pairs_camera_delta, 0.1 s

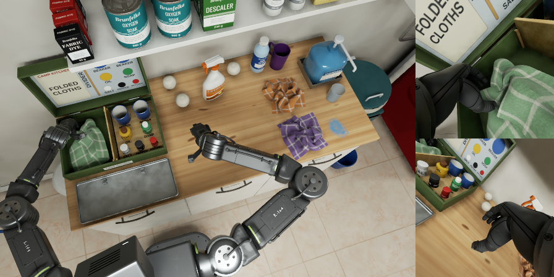R -36 7 1066, -3 34 94, -42 -86 29, 53, tips 13 7 105, 18 72 106, 3 72 105, -11 73 102, -24 74 92. L -561 -27 1220, -1 37 93, 29 89 -35, 44, tips 12 -11 104, 18 -68 105, 3 -68 105, -11 -68 102, -23 -70 91. Base. Camera 2077, 1 -37 -93

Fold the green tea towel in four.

R: position x=+0 y=+0 z=+0 rotation rx=+0.0 ry=+0.1 rz=+0.0 grip=+1 thumb thumb_x=+0 thumb_y=+0 thumb_z=+0 index index_x=+0 index_y=+0 index_z=+0 middle middle_x=+0 middle_y=+0 middle_z=+0 ring ring_x=+0 ring_y=+0 ring_z=+0 little little_x=+0 little_y=+0 little_z=+0 | L: position x=+1 y=+1 z=+1 rotation rx=+0.0 ry=+0.0 rz=+0.2 grip=-6 thumb thumb_x=+0 thumb_y=-5 thumb_z=+0 index index_x=+0 index_y=+5 index_z=+0 middle middle_x=+0 middle_y=+5 middle_z=+0 ring ring_x=+0 ring_y=+5 ring_z=+0 little little_x=+0 little_y=+7 little_z=+0 | base forward=+0 left=+0 turn_left=+0.0
